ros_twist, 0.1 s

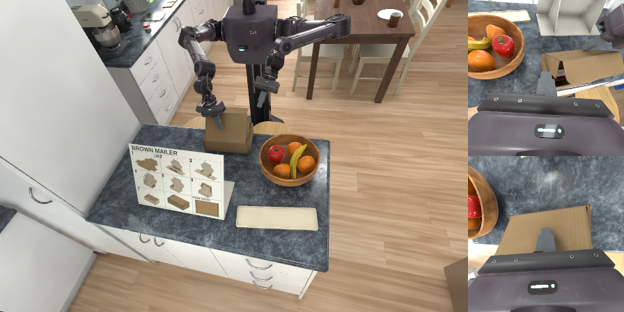R 689 -38 1043, 23 27 -93, -1 -96 -28, 0. L 579 142 1099, 73 -26 -63, -26 -96 9, 0. Base. Camera 1468 332 1885, -57 -24 -79, -23 96 -13

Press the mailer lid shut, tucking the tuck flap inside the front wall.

right_twist: {linear: {x: 0.004, y: -0.002, z: -0.002}, angular: {x: 0.00, y: 0.00, z: 0.00}}
right_gripper: {position: 0.000}
left_twist: {linear: {x: 0.010, y: -0.212, z: 0.032}, angular: {x: 0.09, y: -0.03, z: -0.11}}
left_gripper: {position: 0.000}
cmd_vel: {linear: {x: 0.000, y: 0.000}, angular: {z: 0.00}}
